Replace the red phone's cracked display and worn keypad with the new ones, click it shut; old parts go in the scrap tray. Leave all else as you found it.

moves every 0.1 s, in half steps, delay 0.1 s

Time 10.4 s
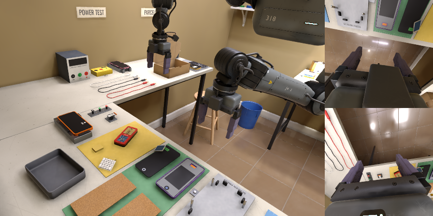C530 R500575477500600500572500430094e510459535 L548587381500600500428500570094e632561399

hold
R500496500 L500496500
R500484500e500484500 L500484500e500484500
R500468500e500466500 L500468500e500466500
R498454500e502456502 L498454500e500458500
R500450502e504456504 L500450500e498458498
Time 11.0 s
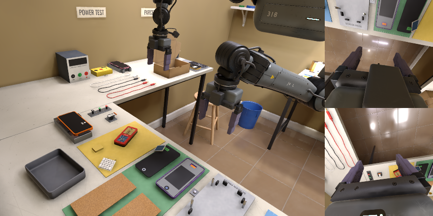C530 R500569477500600500572500430094e511456535 L548582381500600500428500570094e632558399

R502454500e502458502 L502454500e498458498
R500458498e500460500 L500458500e500460500
R500462500e498462498 L500464500e500460502
R500460500e500460500 L500460500e500460500
R500462500e500460500 L500460500e500460500
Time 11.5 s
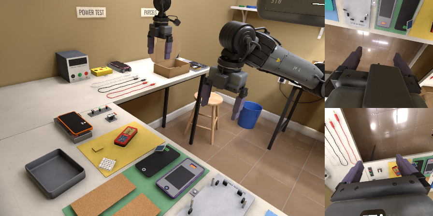C530 R500557477500600500572500430094e511444535 L548570381500600500428500570094e632546399

R500468500e498462498 L500468500e502462500
R500480500e494472494 L500482500e504468502
R500494500
hold
hold
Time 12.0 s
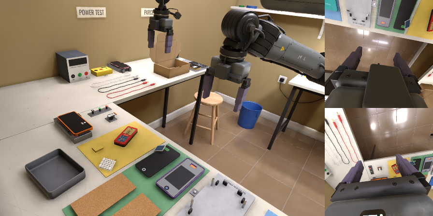C530 R500551477500600500572500430094e510436534 L548564381500600500428500570094e632538399

hold
hold
Re500506504
Re501518516
Re501532520
R500500500500498500471e501534520 L500500500500500500460
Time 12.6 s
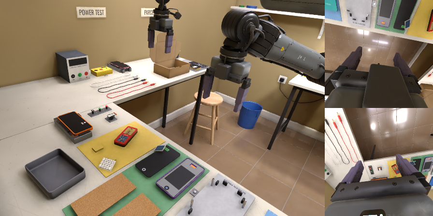C530 R500551477500600500572500430094e510438536 L548564381500600500428500570094e632538399

R508510508500492500500e503530520 L504502502498500502460
R517522521500482500500 L510506504498500502460
R532540536500464500500 L518512509496500504500
R542554546500448500500 L524516511492500508500
R550562544500440500500 L533526516490498510460
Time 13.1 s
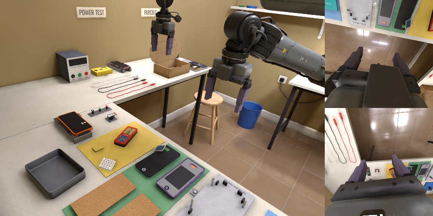C530 R504556481500600500582500442065e512447543 L550565382498600498428500570083e636540399

R552562536500436500500 L539530518487498513460
R555560523500434500500 L543532518485500513460
R556556507500434500500 L545532518485500513460
R548548492500440500500 L541530516487498513460
R543540484500446500500 L537528516487498511460
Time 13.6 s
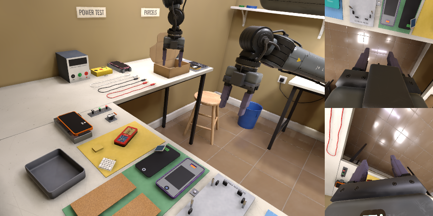C530 R519573489500600500600500500065e514458548 L561573387486598485428500569049e655545395

R543538472502444502500e549656524 L537528516487498511466
R548538450502438502500e539656490 L541530518487500511500
R549534432500438500500e516630455 L541530518487500513500
R541526426500444500500e499600436 L537526516487500513500
R535522426500450500500e485572423 L533524516489498512500
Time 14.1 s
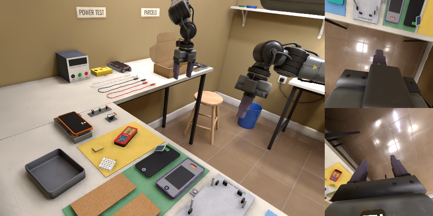C530 R532584479500600500585500553065e523496549 L572582392475593473427500568000e671542379

R535520426500452500500e468544412 L531524515490498510500
R533518425500454500500e458526406 L531524517490500510500
R534516423500454500500e463520398 L533524518490500510500
R540518414500450500500e469520384 L539526520490500510500
R546522404500444500500e474516371 L545530522487498511500e414436450
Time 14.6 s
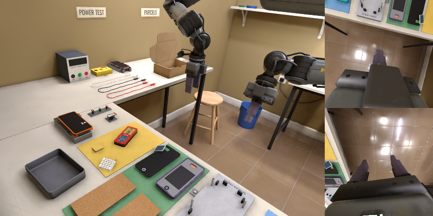C530 R542589457500600500551500586065e516509524 L581588396466586462426500567000e665528356

R551524400500438500500e480504361 L547532520487498511500e399444471
R552522402500438500500e484490357 L543530518487500511500e398458497
R556520406500438500500e493478354 L539528520488500509500
R560520409500436500500e505468352 L535522518490498508500
R564520411500434500500e521464355 L529518513492498506500
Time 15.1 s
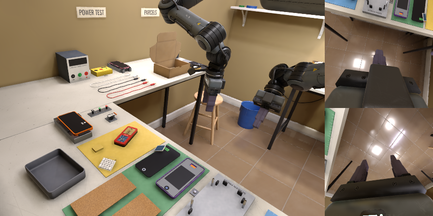C530 R556595430500600500495500600065e511508485 L593596401457576451425500567000e638514350

R566518415500434500500e538474372 L522514509494500506500
R570518419500434498500e553492392 L514510507496500504500
R574516423500436498500e562502407 L508506504496500502500e498508508
R577514427498436500500e568502413 L506502504
R577514433498438500500
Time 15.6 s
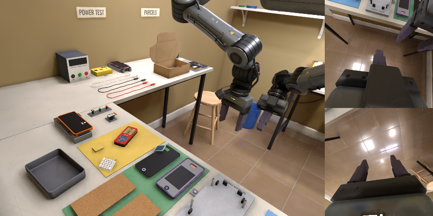C530 R574601407500600500436500577065e523504451 L598600403453571447425500566000e630514356

R569512445500446500500
R556508456500456500500
R539504470500468500500
R523502483500482500500
R510502492500492498500
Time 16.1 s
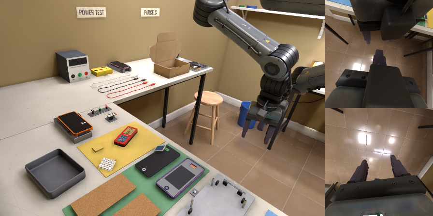C530 R591604393500600500408500540065e540503434 L599600403453570446425501566000e630514356

hold
hold
hold
hold
B503496500
B508490500
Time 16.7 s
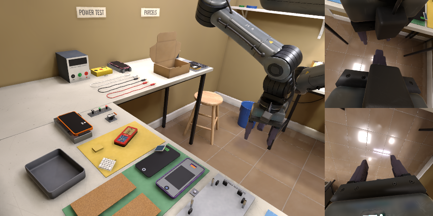C530 R593604392501600500407501536065e541503433 L599600404453571447425500566000e630514356

B514483500
B519477500
B523471500
B527465500
B531460500
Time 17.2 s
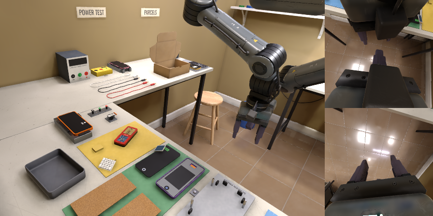C530 R580604393501600500407501536065e528503435 L586600405453571447425501566000e617514357

B535457500
B538453500
B540450500
B541448500
B542447500
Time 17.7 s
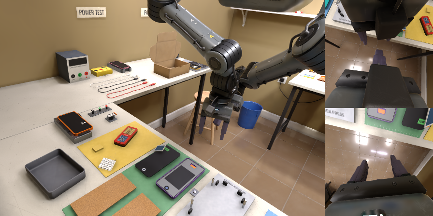C530 R548604396501600500407500536065e496503438 L554600408453570447425500566000e585514360

B543447500
B543447500
B542448500
B540450500
B537453500
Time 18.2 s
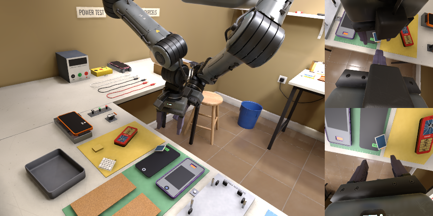C530 R510604400501600500407500536065e458503441 L516600412453570447425500566000e548514364

B535456500
B532460500
B528465500
B523471500
B518477500
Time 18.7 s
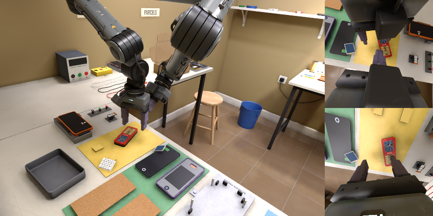C530 R480604403500600500407500536065e428503445 L486600415453570447425500566000e518514367

B514483500
B509489500
hold
hold
R504500500
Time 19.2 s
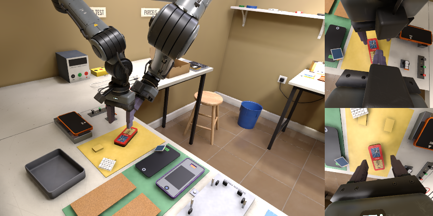C530 R469604404501600500407500536065e417503446 L475600416453570447425500566000e507514368

hold
hold
R502510500 L500510498
R504520498 L498524494
R504534498 L496538490
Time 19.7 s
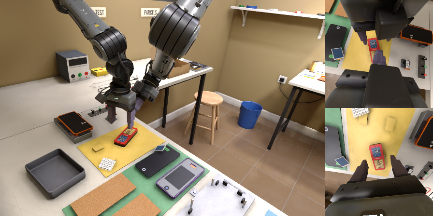C530 R470605404501600500407500536065e418503446 L476601415453571447425500566000e507515368

R504544498 L493548486
R504546500 L491550484
R504540500500500502500 L493544486
R502530498 L494530490
R500520500500500500500 L494520494
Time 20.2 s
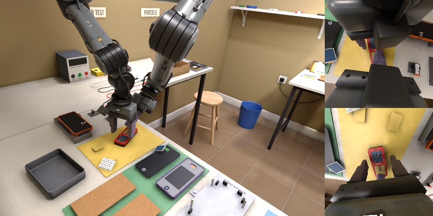C530 R471616404500600501407500536065e424509446 L474613412453570446425501566000e507518371

R498514500 L494512494
R500512500 L496508496
R502506500 L500506498
hold
hold
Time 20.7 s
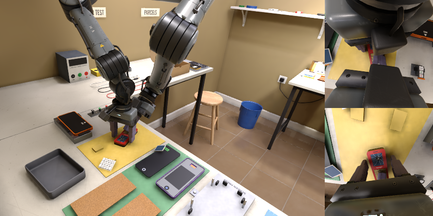C530 R471620404500600501407500536065e426510446 L473616411453570447425500566000e507518372

R500500500500500500460
R500500500500500500460
R500500500500500500460
hold
R500500500500500500460
R498500502500500500460
R498500502500500500490
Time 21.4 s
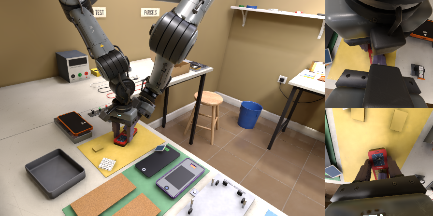C530 R471620403500600500407500537047e426510446 L473616411453570447425500566000e507519372

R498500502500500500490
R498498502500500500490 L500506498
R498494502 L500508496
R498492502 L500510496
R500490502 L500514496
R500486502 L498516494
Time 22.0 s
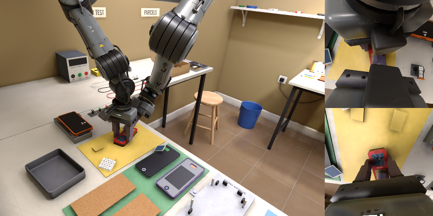C530 R471620403500600500407500537046e425510446 L473616411453570447425500566000e507518372

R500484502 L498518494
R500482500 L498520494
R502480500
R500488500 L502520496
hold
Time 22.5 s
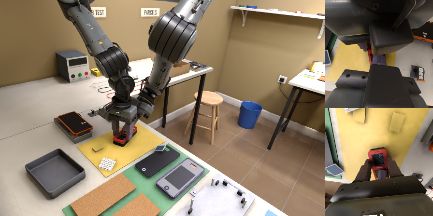C530 R471617403500600500407500537047e424509446 L471616410453569446425500566000e507518372

hold
R502500502
R502498502500500500463
hold
hold
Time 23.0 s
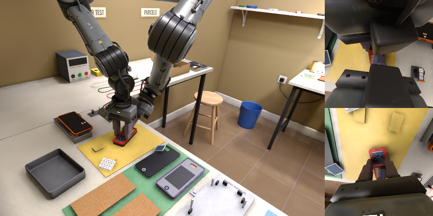C530 R471616403500600500407500537036e424509446 L472616410453569445425500566000e507519372

hold
L502500502500500500500
hold
hold
hold
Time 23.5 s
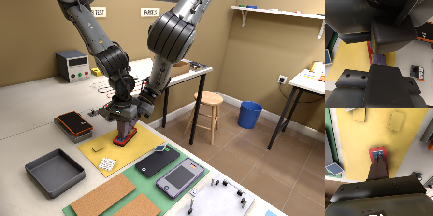C530 R471617404500600500407500537000e424509446 L472616410452569445425500566000e506519373

hold
R500502502500500500540
R500502500500500500540
R500500500500500500540
R502500500500500500540
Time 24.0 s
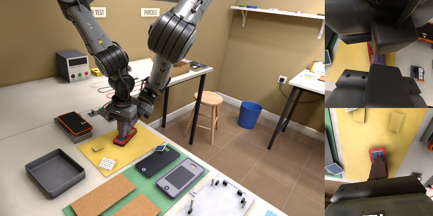C530 R471616403500600500407500537006e424509446 L472616410452569445424500566000e507518372

R500500500500500500540
R500502500500500500537
hold
hold
hold
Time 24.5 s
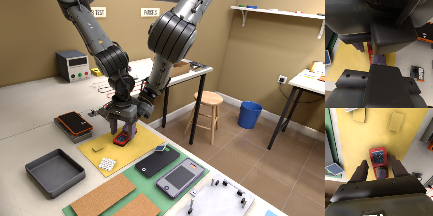C530 R471617403500600500407500537065e424509446 L472616410453569445424500565000e507518372

hold
L502500502
R500502500 L504496506
R500504500500502500500 L511486513
R500508502500504500500 L517474521
R500510502 L523466527
R498510500500504500500 L527460531
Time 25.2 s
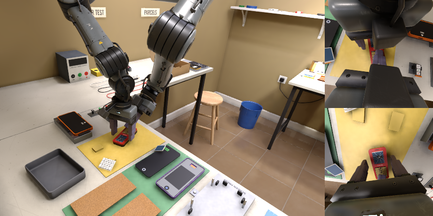C530 R471617404500600500407500538065e424510446 L474613413453569446425500566000e506518372

R498508500 L527462529
R500506500 L523468525
L515478519
L508490508
hold
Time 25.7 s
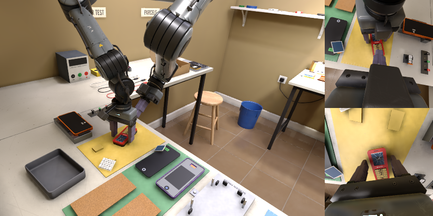C530 R471619404500600500408500540065e425511447 L480603420453569446425500566000e504517373

hold
R498500500500502500460
R498500500500502500460
R500500500500500500460
hold
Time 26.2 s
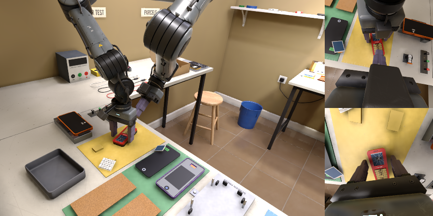C530 R471619404500600500408500540058e425511447 L481603420453569445425500566000e504517373

R500500500500500500460
R500500500500500500490
R500500500500500500490
R500498500500500500490
R500494500
R500488500
R500482500
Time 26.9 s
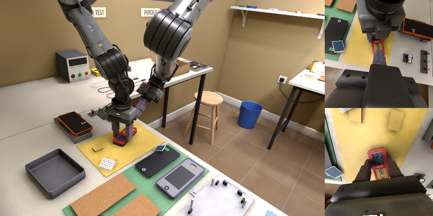C530 R471619404500600500408500540046e425510447 L481603420453569445425500566000e504518373

R500478500
R500476500
R500478500
R500484500
hold
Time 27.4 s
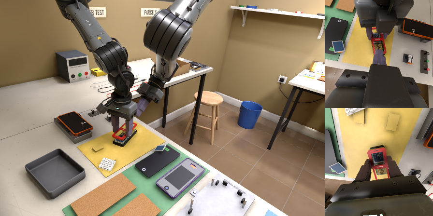C530 R471613404500600500408500540046e422508446 L481603420453569445425500566000e504517373

hold
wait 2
R489498512 L500500500500500500540
R477496525 L500500500500500500540
R454494544 L498500502500500500540
R439492561 L498500498502500498540
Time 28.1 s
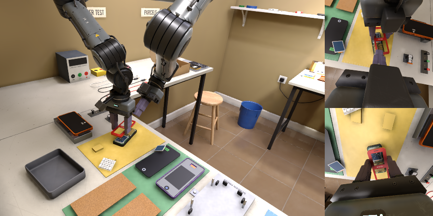C530 R468611406500600500408500540046e418507448 L481603420453569445425500566000e504517373

R431488573 L494504492508494492540
R435486571 L491508484517490487532
R449488558 L491508478521488483500
R464490542 L489508475523488483500
R472492537 L489508477523488485500
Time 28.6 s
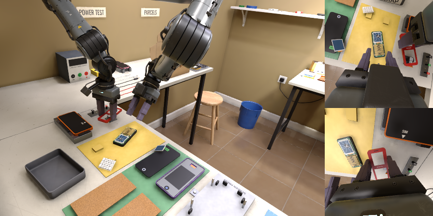C530 R452608424500600500408500540046e399503463 L479604417463579451420500561045e518520366

R472492537 L487506479523488485500
R470492537 L485506481523490487500
R472492533e477484525 L487508479521490489500
R475492529 L487506479520490491500
R477492531 L487506479520490491500
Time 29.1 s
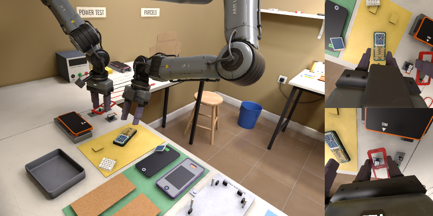C530 R444606434500600500408500540046e391500472 L475606411480592466414500551045e554532374

R477494531 L489508481519492489500e551546618
R470492535 L485512479521490489500e524542633
R464490542 L481520473525486487500e492538642
R462490544 L481526471525486487500
R470490537 L487524483514492493500
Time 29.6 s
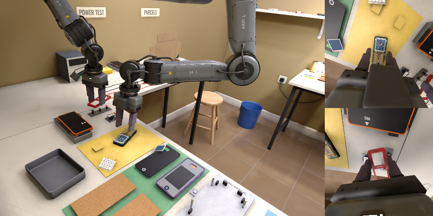C530 R436603443500600500408500540046e385496482 L472610404493599485409500542045e565545409

R485494521 L492518492504498498500
R496498508 L496508494
R498500502500500502500
hold
hold
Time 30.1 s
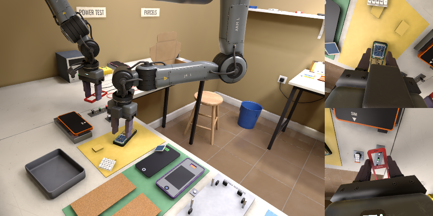C530 R432602449500600500408500540046e382493489 L470614401497600492408500539045e561546418

L498508500
L496518500
L496520500
L498520500500498500500
L500516498
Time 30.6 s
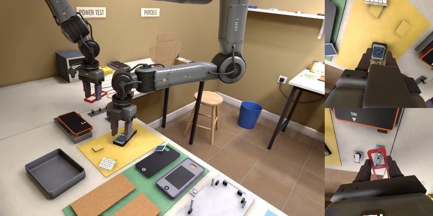C530 R432602449499600500408500540046e382494489 L469617401497600492408500539045e560547418

L500510500
L500504500
L500502500
hold
hold
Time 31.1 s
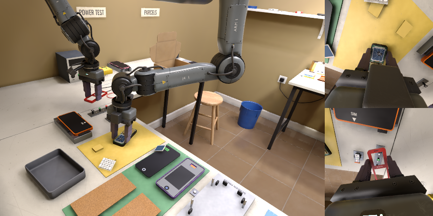C530 R432602449499600500408500540046e382494489 L469619401497600491408500538045e559547418

L500500500500500500486
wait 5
L500502500500500500496
hold
hold
L500498502
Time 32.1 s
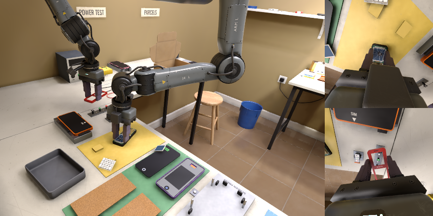C530 R432602449499600500408500540046e382494489 L469619401497600491408500538033e559547418

L500494502
L500482500
L494470494500502500500
L477458479500504500500
L456452464500508500500
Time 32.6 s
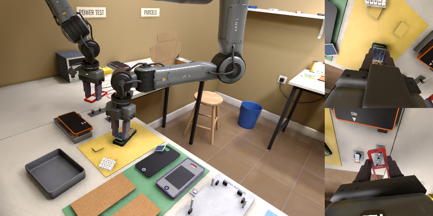C530 R432602449500600500408500540046e382494489 L468614400497600491408500539033e559547418

L436466451500510500500
L427486441500512500500
L423496436500512500500
L423498436500512500500
L423498436500514500500
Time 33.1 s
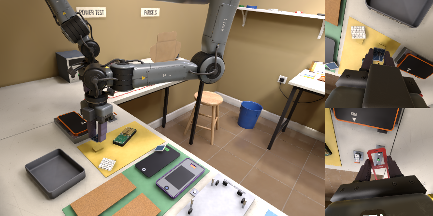C530 R432602449499600500408499540046e382494489 L450608385496600492413500548033e541547415

L423498436500514502500
L423502436500514502500
L425508439500512500500
L436528449500510500500
L454546462498508502500
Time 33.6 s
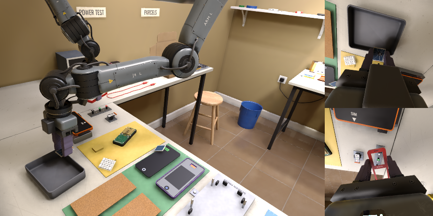C530 R432602449499600500408499540046e382494489 L428610368495600493419500559033e516540405

L477550481
L492544492500502500500
L500532498
L502520500
L502510500
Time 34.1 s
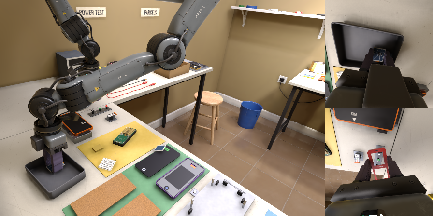C530 R432602449499600500408500540046e382494489 L424621364495600493421500562033e505533399

hold
L500502500
hold
L500500500
hold
hold
hold
L500500500500500500512
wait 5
